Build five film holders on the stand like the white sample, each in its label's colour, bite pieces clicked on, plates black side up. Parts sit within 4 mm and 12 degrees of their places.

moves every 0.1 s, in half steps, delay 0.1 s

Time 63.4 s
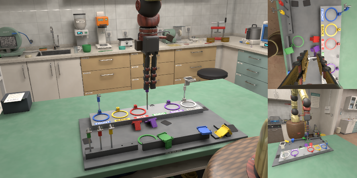C520 R513570465498600505474495596026e547440385

R566498602
R564502601
R564504601
R564510601
R563516597
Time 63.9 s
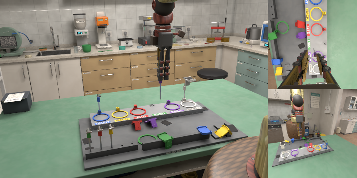C520 R527570489498600505474495596026e552448398

R551526580
R537534560
R519532529
R504522507
R497508494
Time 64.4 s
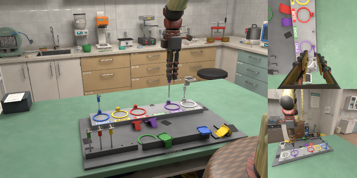C520 R539578508498600505474495596026e556460412

hold
hold
hold
hold
R500498497
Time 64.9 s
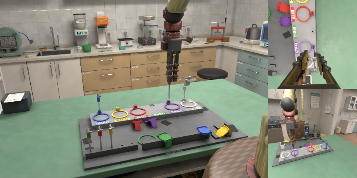C520 R539579507498600506474494596026e556460412

hold
hold
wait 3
R497496497
R496496496
hold
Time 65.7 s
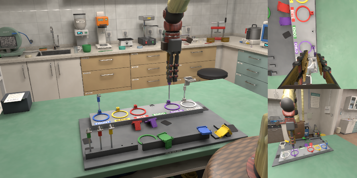C520 R538579507498600505474494596026e555460412

hold
hold
R500498494
R500502494501500501500
R500504494
R501506496
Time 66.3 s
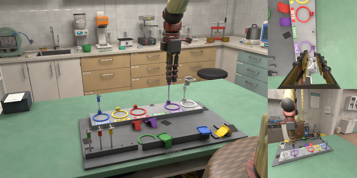C520 R538580507498600506474494596026e555460412

R500506497
R500506497
R499502499
hold
R500496497
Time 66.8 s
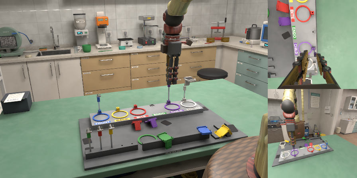C520 R538582507498600506474494596026e555461412

hold
hold
R500504497
R499512499
R500516497
R500512497
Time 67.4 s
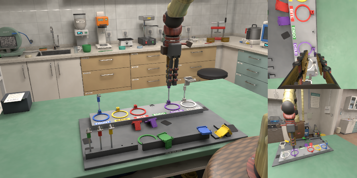C520 R538585507498600506474494596026e555462413

R500514497
R500520497
R500518497
R500510497
hold
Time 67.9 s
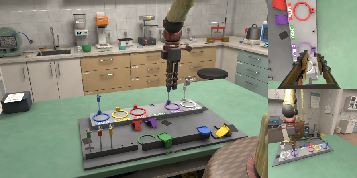C520 R538589507498600506474494596026e555465415

hold
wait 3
R498496496500500500510
R498496496500500500508
hold
hold
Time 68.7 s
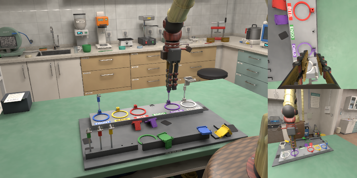C520 R538589507498600506474494596027e555464414

hold
hold
R500488497500500500507
R500474497
R498458493500500500509
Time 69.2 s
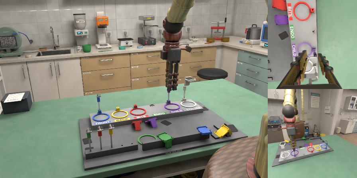C520 R538588507498600506474494596035e555464414

R494450486
R479448467
R458454439
R442462416
R436470405
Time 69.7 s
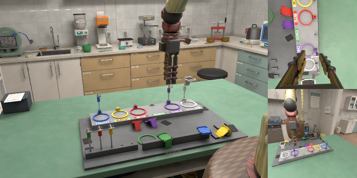C520 R533578499498600506474494596044e553453404

R436476405
R436484405
R437486406
R437488406
R436488405
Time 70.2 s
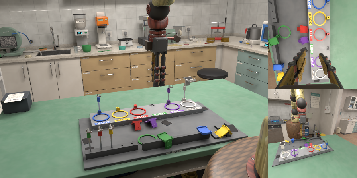C520 R517573475498600507474493596044e547443388

R437490403
R437494403
R439496405
R437496406
R437500406
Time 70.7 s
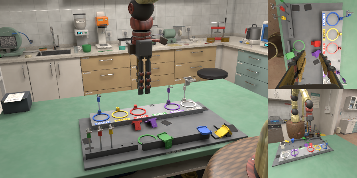C520 R502572453498600507474493596044e543438377

R437502406
R439506407
R439510407
R440516409
R445524421
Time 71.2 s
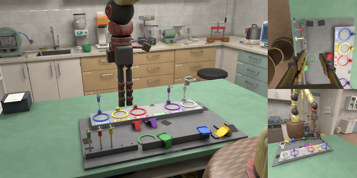C520 R484574427498600506474493596044e536435364

R460532441
R476532464497500500500
R491528486
R500516497
hold
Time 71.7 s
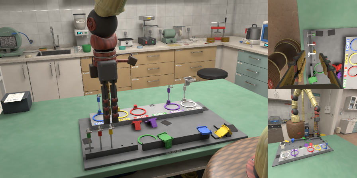C520 R476582416499600505474495596044e531438364

hold
hold
R501498499
hold
hold
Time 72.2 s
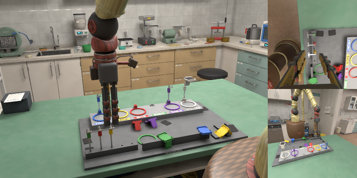C520 R476583416498600505474495596044e531438364

hold
hold
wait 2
R504496501
R507496501
hold
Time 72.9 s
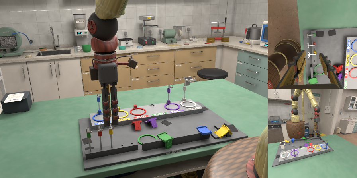C520 R476583417498600505474495596044e531438364

hold
hold
R501506499
R503514500
R503524500
